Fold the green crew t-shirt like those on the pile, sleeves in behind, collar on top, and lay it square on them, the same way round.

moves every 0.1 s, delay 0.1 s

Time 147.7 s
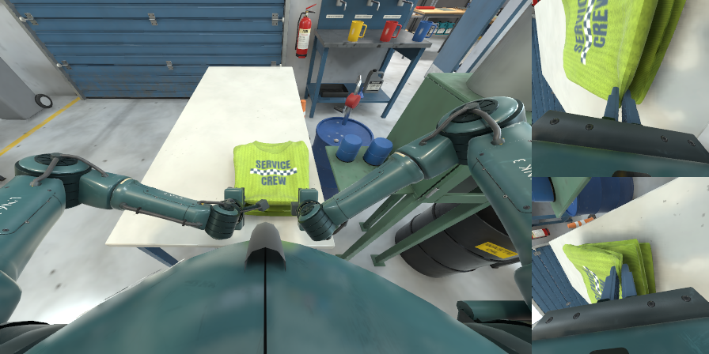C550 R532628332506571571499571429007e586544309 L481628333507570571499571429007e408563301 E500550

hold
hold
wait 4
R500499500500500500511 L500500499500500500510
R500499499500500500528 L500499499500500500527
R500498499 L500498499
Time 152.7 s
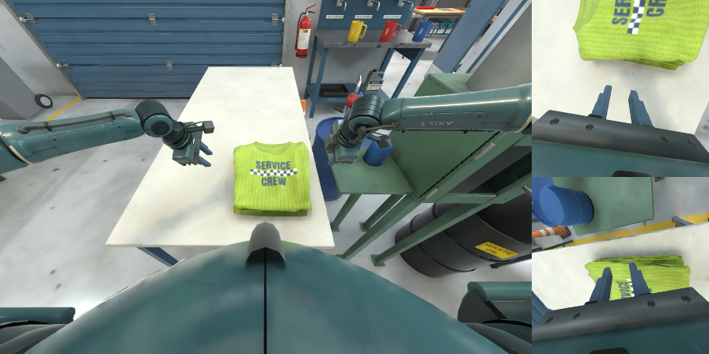C550 R554601358501592539499539408027e611525292 L454605359525590536498537407027e386544288 E500550

R498510530502500500494e485505513 L500512532502503493494
R498510529503500500500e484505513 L500513529502502493500
R499511527503500500494 L500513528502502493495
R499512525502500500500 L500513526501502493500
R499512524502500500500 L500514525501502494500e515511511
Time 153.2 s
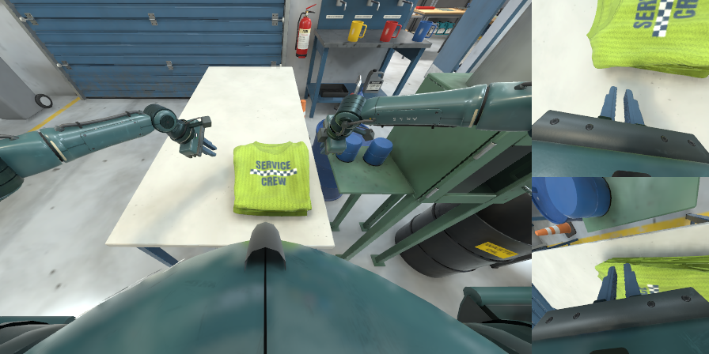C550 R553607373501590543499543410014e603529300 L454611375539585536498540408014e392550293 E500550

R500513522 L500515523501502497500
R500514520 L501515522501501499500
R499516519 L502516521
R500518519 L502517521
R500521518 L503519519
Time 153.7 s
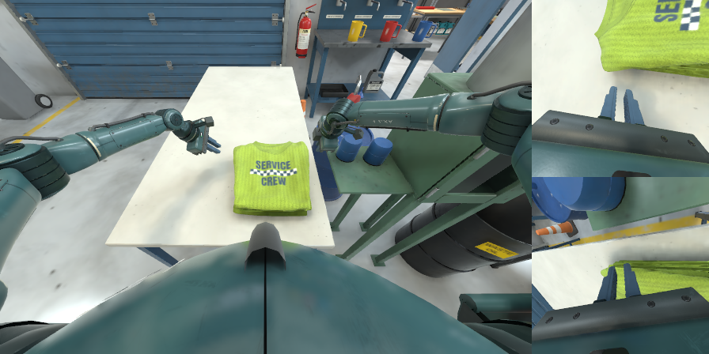C550 R553615385501590544499544410014e595535305 L454620387543583536498540409014e401556299 E500550

R500522516 L503518518
R499523515 L504520517
R499524514 L504520516
R500525512 L504521514
R500524510 L504520513
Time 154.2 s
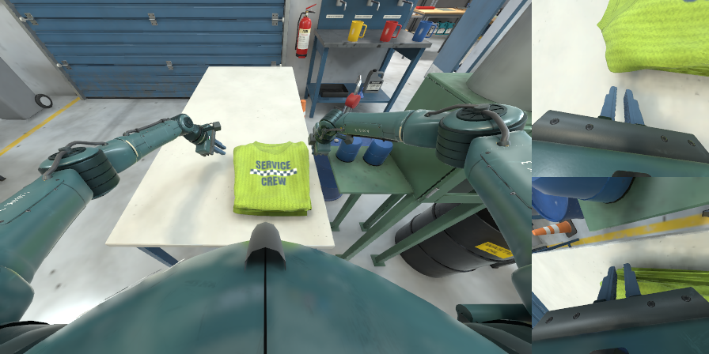C550 R553627393501590544498544410014e586546308 L456630396543583536498540409014e417563305 E500550

R498515506 L507513507
R496505502 L509503502
R495498500 L509498500
R494499500 L510498500
R495500500 L510498501
